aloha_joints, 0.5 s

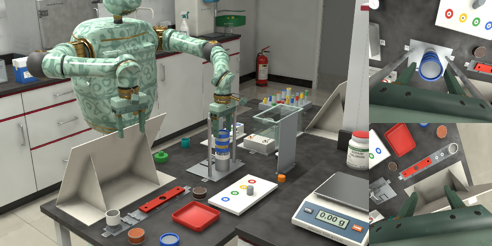R joints 109 57 -103 95 130 -105 84, 502 -343 277, 0 0 -100, -25 -97 0, 67. L joints 91 8 -97 58 119 -96 79, 578 53 171, 0 -1 -100, 0 -100 1, 70. Torso joints 340. Base. Camera 1520 -1208 794, -63 69 -35, 75 66 -3
[1.596, 0.141, -1.697, 1.020, 2.072, -1.668, 1.387, 0.63, 1.910, 1.003, -1.795, 1.650, 2.267, -1.841, 1.469, 0.61, 0.340, 0.000, 0.000, 0.000]

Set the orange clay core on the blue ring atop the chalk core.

[1.742, 0.341, -1.708, 1.434, 2.176, -1.747, 1.622, 0.66, 1.910, 1.002, -1.795, 1.650, 2.267, -1.841, 1.469, 0.61, 0.340, 0.000, 0.000, 0.000]
